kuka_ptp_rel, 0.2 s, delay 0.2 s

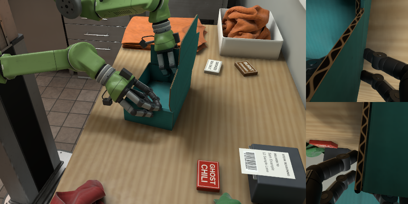R joints -27 -37 41 88 -31 -52 -33, 525 -108 68, 87 -10 -48, 4 99 -14, 4, tips 18 -3 143, 18 17 144, -18 3 147, -18 -6 149. L joints -4 -19 52 72 42 -103 -53, 531 120 47, 33 -19 -92, 3 98 -19, 1, tips 18 14 144, 18 -3 140, -18 -6 141, -18 11 144. Torso joints 826. Base. Camera 709 -727 613, -22 75 -63, 96 28 0

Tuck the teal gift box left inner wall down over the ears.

R: GRIP(0.1)
L: PTP_REL {A1 0.14, A2 0.12, A3 -0.10, A4 -0.11, A5 0.02, A6 0.08, A7 -0.19}
L: GRIP(0.0)
L: SET_thumb({thumb_x 0.0, thumb_y -1.3, thumb_z -0.1})
L: SET_index({index_x 0.0, index_y -0.5, index_z 1.5})
L: SET_middle({middle_x 0.0, middle_y -1.5, middle_z 2.4})
L: SET_ring({ring_x 0.0, ring_y -2.0, ring_z -1.1})
